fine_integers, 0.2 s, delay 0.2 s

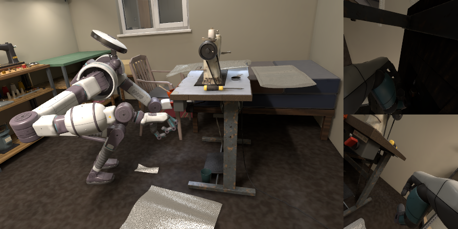R 576 -605 611, 41 2 -91, 91 -2 41, 15, tips 24 33 133, 26 83 136, 9 54 93. L 996 110 672, -20 -74 64, -95 30 5, 13, tips 24 -34 133, 26 -82 135, 9 -54 92. Base. Camera 554 -1592 1132, 4 92 -39, 99 -8 -8
57629,-60461,61072,20074,19794,4502,1506,2361,3308,13286,2552,8298,13552,868,5410,9279,99593,10952,67178,5852,-7179,11597,1327,2445,-3427,13339,2603,-8199,13516,886,-5389,9248,0,0,0

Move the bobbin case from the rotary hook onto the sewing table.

56693,-62310,62144,19899,19708,4409,1560,2358,3303,13287,2529,8288,13553,869,5429,9262,99792,11544,69036,5314,-6714,11624,1304,2459,-3448,13337,2599,-8236,13521,888,-5412,9194,10,5,0
